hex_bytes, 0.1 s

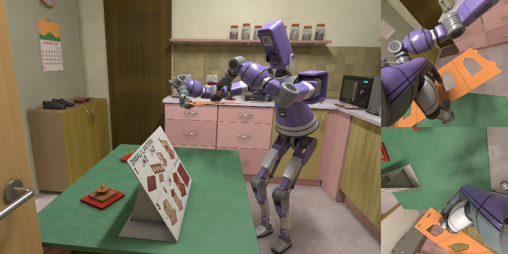R 2 231 1419, 49 -1 -87, -9 99 -7, 0, tips 15 39 124, 21 50 125, 4 49 124, -13 47 122. L 194 200 1411, -3 100 -2, 50 0 -87, 26, tips 16 -19 106, 16 -75 108, 6 -43 73, -10 -41 64. Base. Camera 1303, 1 25 97, 100 -2 0

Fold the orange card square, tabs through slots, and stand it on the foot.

800800800800800800FFF8008008008008008008008008008008008008007FE7F5800800800BB7800800800800800800800800800800800800800800800
